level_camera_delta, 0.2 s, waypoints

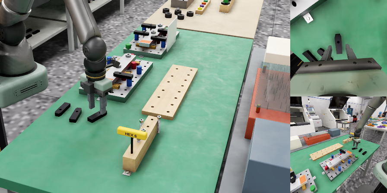R -148 687 1107, 0 100 0, 77 0 -64, 45. Base. Camera 1547, 1 50 87, 100 -3 0

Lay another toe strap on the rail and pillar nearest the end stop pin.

R500524501500500500500 B500500500
